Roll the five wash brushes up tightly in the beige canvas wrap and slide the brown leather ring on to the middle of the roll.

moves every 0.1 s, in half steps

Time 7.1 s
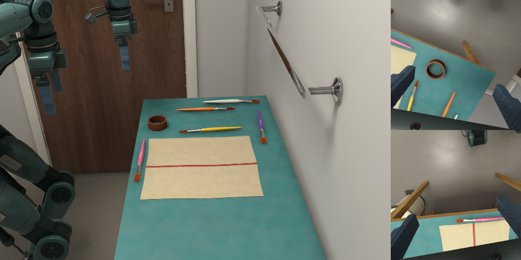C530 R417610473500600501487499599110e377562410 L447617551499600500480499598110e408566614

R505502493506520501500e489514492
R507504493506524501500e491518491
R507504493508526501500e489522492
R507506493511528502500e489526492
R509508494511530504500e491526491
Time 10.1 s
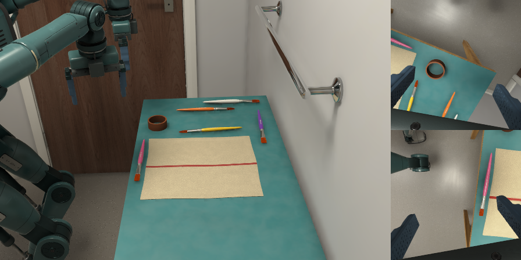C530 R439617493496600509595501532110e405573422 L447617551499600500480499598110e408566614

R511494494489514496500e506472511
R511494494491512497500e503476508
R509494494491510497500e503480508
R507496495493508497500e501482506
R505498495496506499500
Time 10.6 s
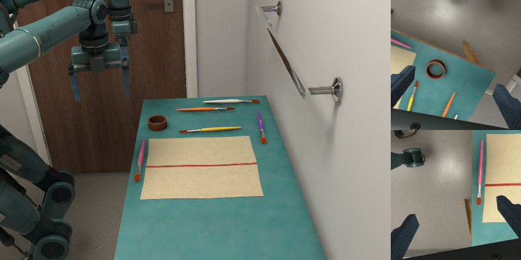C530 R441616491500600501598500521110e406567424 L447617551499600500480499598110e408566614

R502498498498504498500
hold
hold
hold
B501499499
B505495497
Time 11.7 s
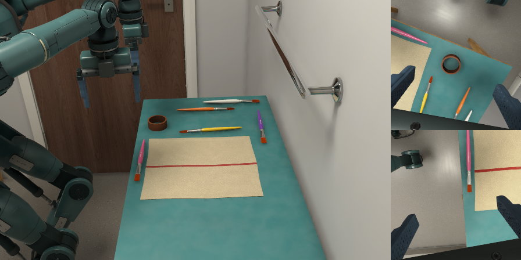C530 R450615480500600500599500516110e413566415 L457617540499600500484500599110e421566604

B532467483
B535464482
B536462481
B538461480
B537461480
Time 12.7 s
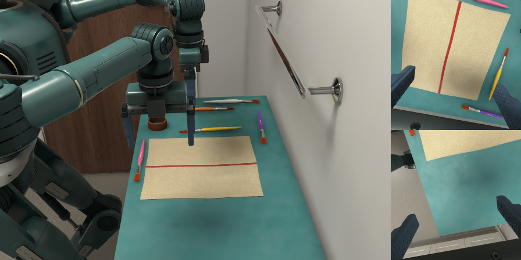C530 R483616434500600500600500503110e437566374 L498617492499600501497499600110e470566561

B520480489
B515485492
B510490495
hold
hold
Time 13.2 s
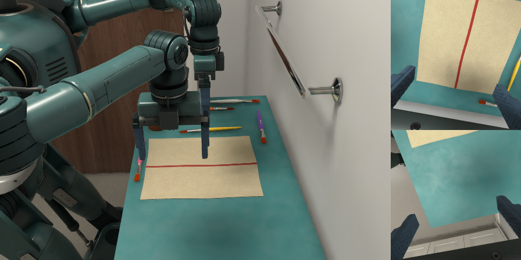C530 R489616424500600500600500500110e441566366 L505617482499600501500499600110e479566552

hold
hold
hold
hold
R500508500e500508500 L500508500e500508500
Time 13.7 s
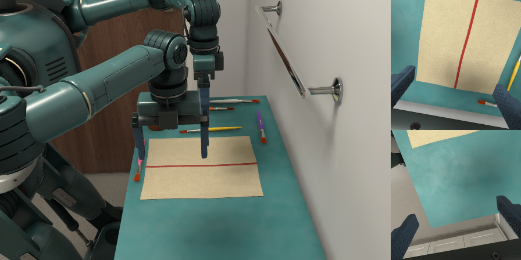C530 R488616424500600500600500501110e441566366 L505617482499600501500499600110e478566552

R500522500e500522500 L500522500e500522500
R500534500e500534500 L500534500e500534500
R500530500e500532500 L500532500e500532500
R500516500e500520500 Le500518500
R500504500 L500502500
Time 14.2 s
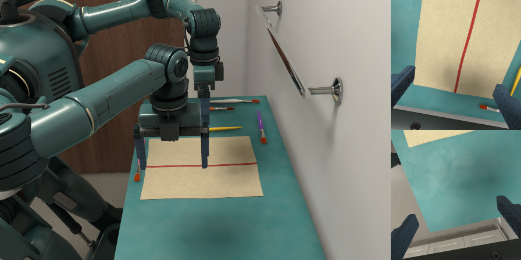C530 R488622424500600500600500501110e441573366 L505623482499600501500499600110e478572552

hold
L500502500
hold
E501501
E514509
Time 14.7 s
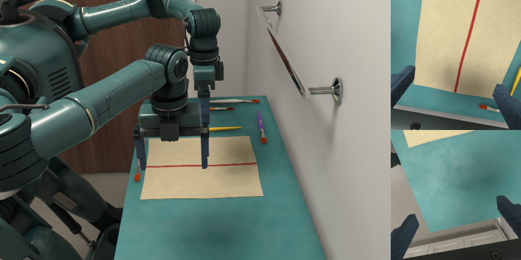C530 R488622424500600500600500501110e441573366 L505623482499600501500499600110e479572552

E539526
E565543
E578551
E567544
hold
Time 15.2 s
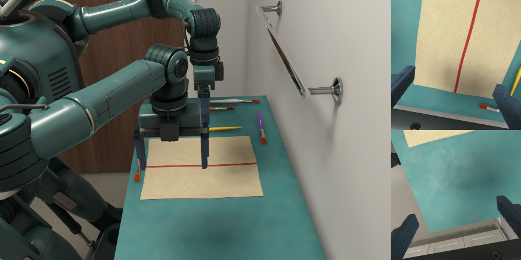C530 R488622424500600500600500501110e441573366 L505623482499600501500499600110e479572552

hold
hold
hold
hold
hold
hold
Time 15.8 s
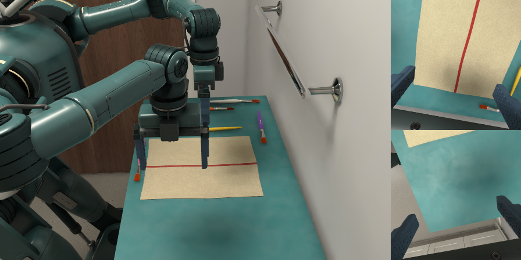C530 R488622424500600500600500501110e441573366 L505623482499600501500499600110e479572552

R490510526500500500460 L506508532500472500460
R478520554500500500460 L514516564500442500460
R472526570500500500460 L518522582500428500460
R474526568500500500460 L516522580500428500460
R472526564500500502460e538490530 L516520576500428500460
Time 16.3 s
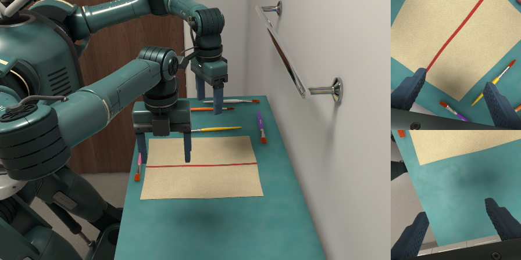C530 R483627438500600499600500500075e448572370 L508627498499600500449499586076e477573565

R472524564502500502460e538488534 L516520576500430500460
R472526566502498500460 L518520580500428500460
R474526566502498500465 L518520580500428500464
R474526566 L516522578500430500500
R472524566 L516522576500430500500e476500548
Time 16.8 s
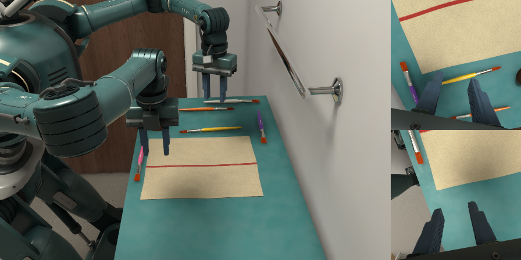C530 R476634455500600500600500501030e458570381 L512633519499600500408500539031e472576580

R472526566 L516520578500428500500e474502548
R472526566 L516518578500428498500e474506546
R474526566 L516520578500430500500e474510544
R472526564 L516522578500430500500e474510540
R472526566 L518522580500428500500e476512536
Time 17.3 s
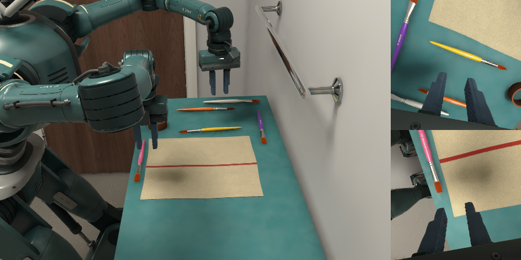C530 R468641472500600500600500501027e470570397 L516638539500600500403500475027e465577592

R474524564500500502500 L516520578500428500500e476506532
R472524566 L516520578500428500500e478510530
R472526564 L516520578500430500500e478512528
R472526566 L516522580500428500500e478510526
R474524562 L516522578500428500500
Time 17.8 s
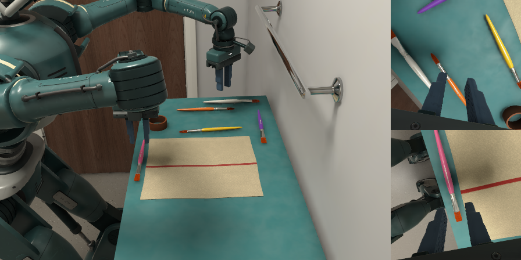C530 R461648489500600499600500501027e478573416 L521644560500600500438499421027e459580600

R484514540 L516520578500428500500
L516520578500430500500
R500500500 L516520578502430500500
L514520572502434500500
L508514546500458500500
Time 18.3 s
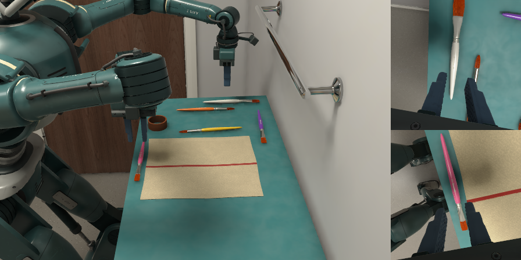C530 R460649492500600500600500501027e479574422 L525649579499600500495500400027e455583604

L504504518500484498500
hold
hold
R498520506
R496540514
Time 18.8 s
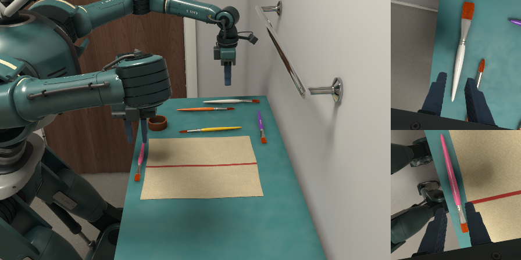C530 R460652493500600500600500501027e479575423 L525649580500600500498500400027e455583604

R496546516
R498542512502500500500
R498534506
R498528502
hold
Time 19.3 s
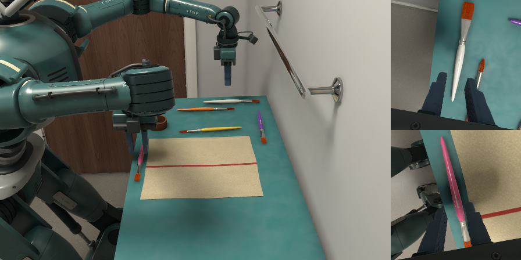C530 R459661495500600501600500501027e480581427 L525649580500600500498500400027e455583604

R500506500
R500500500
hold
R500500500
R500504500
R500508500
R500510500
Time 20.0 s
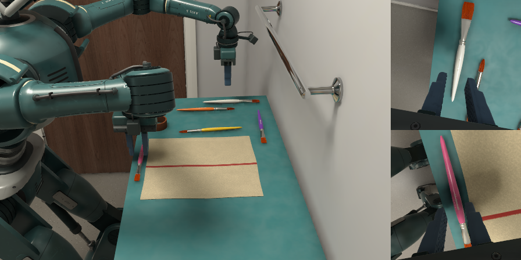C530 R459662495500600501600500502027e481582427 L525649580500600500498500400027e455583604

R500510500e500498504
R500510500
R500510500498500500500
R500510500
R500510500
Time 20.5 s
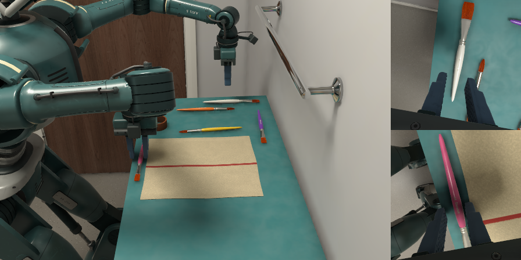C530 R459665495500600500600500502027e481582428 L525649580500600500498500400027e455583604

R500510500
R500510500
R500510500
R500510500
R500510500
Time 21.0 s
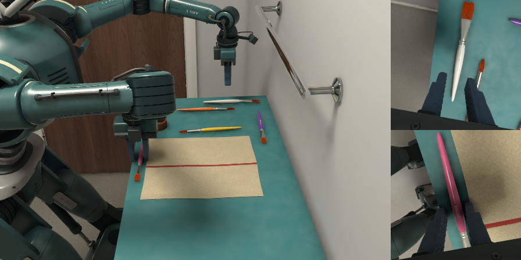C530 R459667495500600500600500502027e481584429 L525649580500600500498500400027e454583604

R500510500
R500500500
hold
hold
hold
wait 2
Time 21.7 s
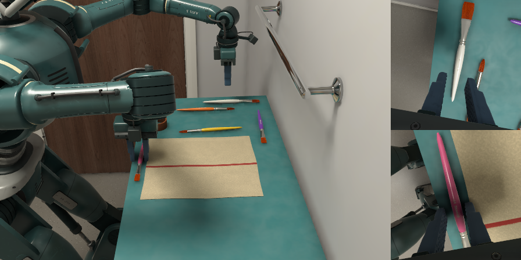C530 R459667495500600500600500502027e481584429 L525649580500600500498500400027e454583604

R498500500500500500482
hold
hold
hold
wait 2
R500498500500500500497
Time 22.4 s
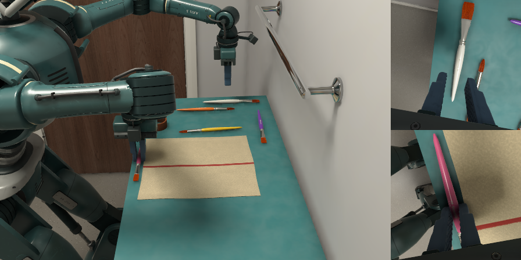C530 R459667495500600500600500502012e481584429 L525649580500600500498500400027e454583604

hold
R500498500
R500498500
R502482500
R502452500
R518438496
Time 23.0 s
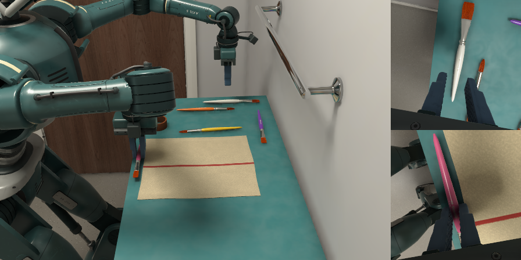C530 R459662495500600500600500501011e481581428 L525649580500600500498500400027e454583604

R544448488
R570470482
R584488478
R590496476
R590500474
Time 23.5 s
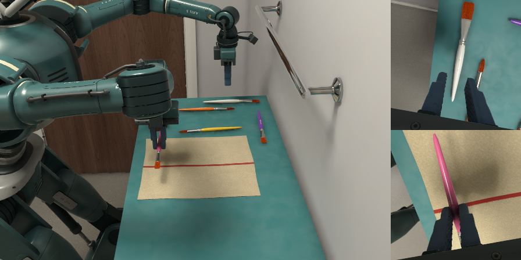C530 R476655491500600500600500502011e479578419 L525649580500600500498500400027e454583604

R582508476
R568520480
R546522488
R522512496
hold
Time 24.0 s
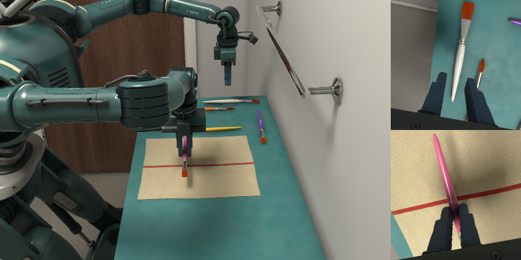C530 R491658487499600500600501502011e479582416 L525649580500600500498500400027e454583604

hold
R496518500
R492536500500500498500e502512504
R492536498e502510506
R496524500
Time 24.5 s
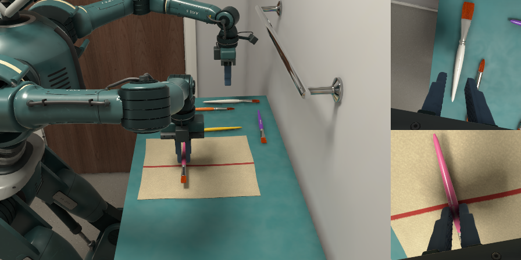C530 R490663487500600500600500502011e479583416 L525649580500600500498500400027e454583604

R498518500
R500516500
hold
R500502500
R500500500
hold
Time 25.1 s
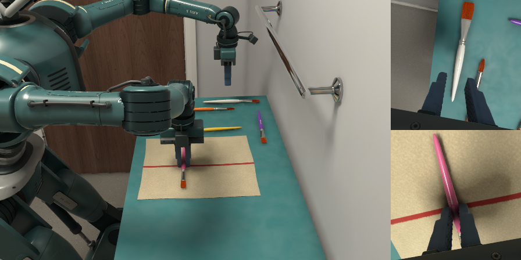C530 R490666487500600500600500502011e479585417 L525649580500600500498500400027e454583604

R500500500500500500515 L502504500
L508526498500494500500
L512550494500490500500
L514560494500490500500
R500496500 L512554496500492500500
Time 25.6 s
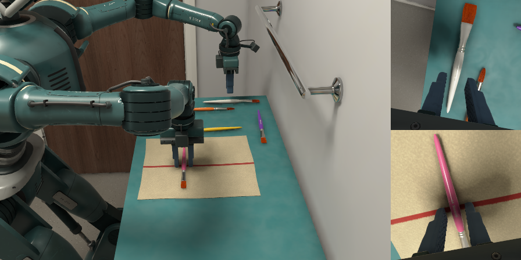C530 R490666487500600500600500502026e479585417 L527657579500600500503500400027e457587602

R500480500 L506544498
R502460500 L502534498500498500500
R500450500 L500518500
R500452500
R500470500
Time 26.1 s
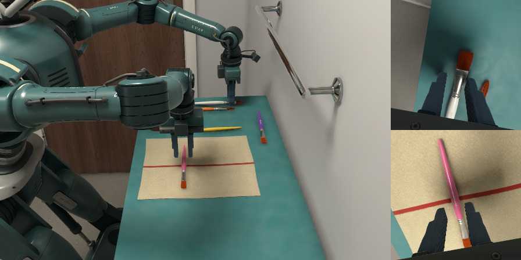C530 R490657487500600500600500502026e479580415 L528665579500600500506500400027e459590600

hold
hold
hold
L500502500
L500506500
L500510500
